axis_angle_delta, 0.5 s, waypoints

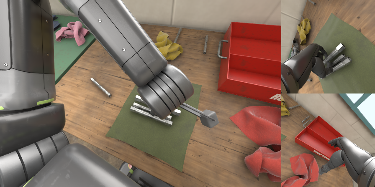R 459 -223 1003, 0 0 -100, 99 10 0, 96, tips 15 -12 123, 21 106 124, 4 106 125, -13 107 122, -28 104 102. L 329 118 810, -26 26 -93, -97 -9 24, 7, tips 18 -31 106, 18 -62 108, 7 -45 63, -10 -43 56, -22 -42 51. Base. Head 30 47. Camera 179 39 1191, 40 34 -85, 49 -87 -12

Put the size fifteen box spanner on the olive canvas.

right position: 0.0 0.0 0.0; rotation: -0.99 0.11 0.04 0.1
left position: 0.0 0.0 0.0; rotation: -0.84 -0.12 0.52 0.1; gripper: 1.4; thumb: 0.0 0.5 0.2; index: 0.0 -0.5 0.0; middle: 0.0 0.0 0.0; ring: 0.0 0.0 0.0; little: 0.0 0.0 0.0
